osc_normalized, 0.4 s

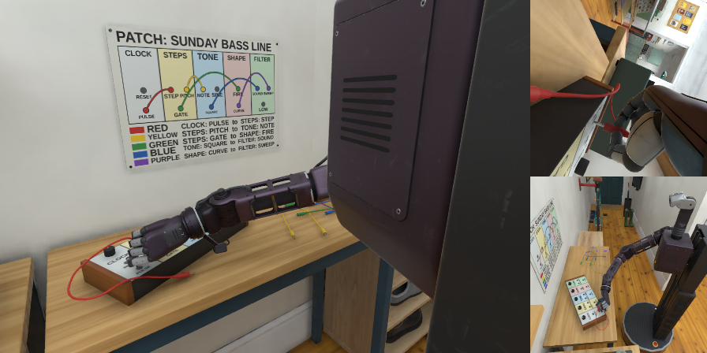R 404 335 75, 48 80 -37, -85 53 4, 0, tips 14 29 90, 16 46 92, 6 37 52, -9 36 47, -18 35 43. Base. Camera -157 222 378, 92 -26 -28, -28 -96 -2

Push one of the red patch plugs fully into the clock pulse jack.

[-0.002, 0.045, 0.000, 0.000, 0.000, 0.000, 0.99, 0.000, 0.000, 0.000, 0.000, 0.000, 0.000, 0.000, 0.000, 0.000, 0.000, 0.000, 0.000, 0.000, 0.000, 0.000, 0.000, 0.000, 0.000]
